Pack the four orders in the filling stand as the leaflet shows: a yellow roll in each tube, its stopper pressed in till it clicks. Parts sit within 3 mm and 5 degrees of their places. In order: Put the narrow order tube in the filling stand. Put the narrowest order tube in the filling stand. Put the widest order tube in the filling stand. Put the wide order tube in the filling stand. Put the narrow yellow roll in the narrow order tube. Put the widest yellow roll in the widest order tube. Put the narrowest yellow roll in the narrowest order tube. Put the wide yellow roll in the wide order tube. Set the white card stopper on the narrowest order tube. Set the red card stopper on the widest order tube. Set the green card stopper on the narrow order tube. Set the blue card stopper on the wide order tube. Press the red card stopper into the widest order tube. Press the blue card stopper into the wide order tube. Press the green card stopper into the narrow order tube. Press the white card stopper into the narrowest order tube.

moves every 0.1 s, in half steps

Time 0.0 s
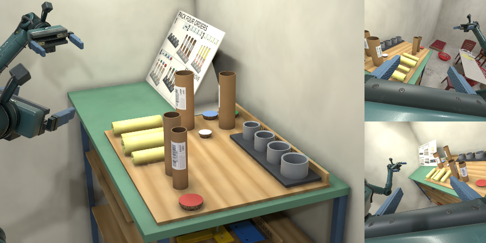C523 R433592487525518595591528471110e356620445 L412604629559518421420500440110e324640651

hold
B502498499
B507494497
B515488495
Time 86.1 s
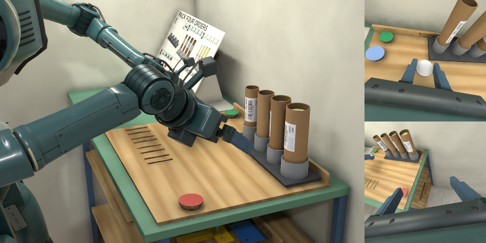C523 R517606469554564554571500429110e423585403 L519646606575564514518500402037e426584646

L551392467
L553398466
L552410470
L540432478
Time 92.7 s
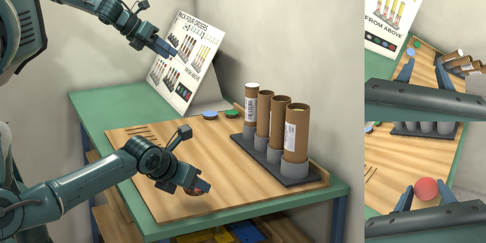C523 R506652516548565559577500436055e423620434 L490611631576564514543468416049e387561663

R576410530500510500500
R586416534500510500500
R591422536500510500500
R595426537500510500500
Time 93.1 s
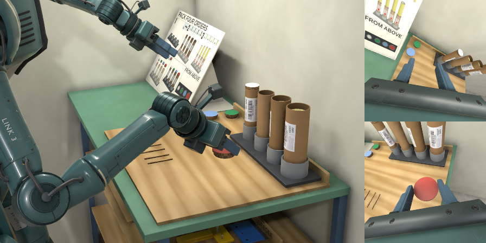C523 R524633523552565555572501431055e441619446 L490611631576564514543468416049e387561663

R599426539500510500500
R598430541500508500500
R590436538501506498500
R584440533501506498500
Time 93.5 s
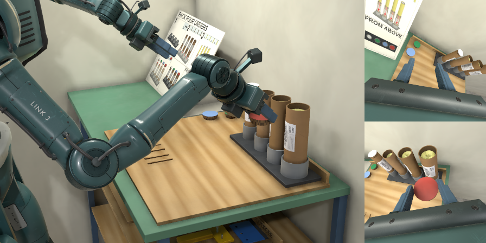C523 R545618532555565552568501427055e460609460 L490611631576564514543468416049e387561663

R565452525
R545468517500504500500
R523486507
hold
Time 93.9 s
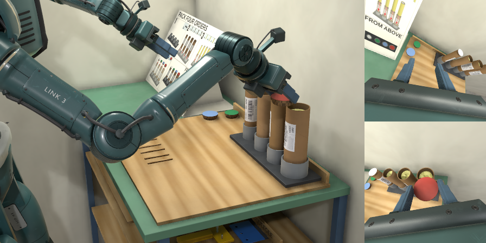C523 R556610536556566550566501425055e468602468 L490611631576564514543468416049e387561663

hold
hold
R521504517
R540510534498500499500
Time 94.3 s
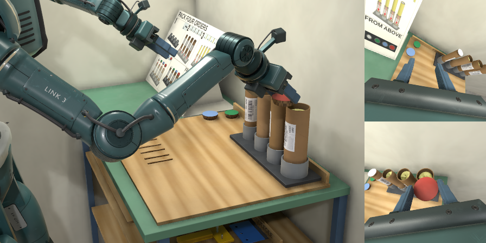C523 R558611537557565550566501425055e469601469 L490611631576564514543468416049e387561663

R546514541
R541514537
R527518524500498500500
R513522510
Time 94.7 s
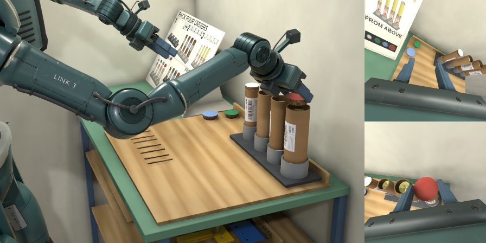C523 R566614545556566550567500425055e473594478 L490611631576564514543468416049e387561663

R506522502
R500518500
R500512500
R500504500
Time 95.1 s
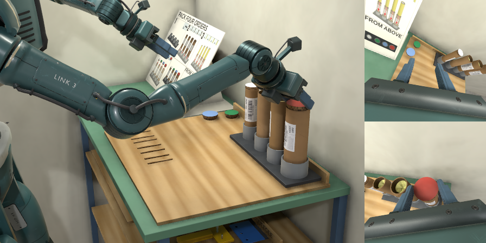C523 R567618545556566550567500426055e473595479 L490611631576564514543468416049e387561663

hold
hold
R500500500500500500512
hold
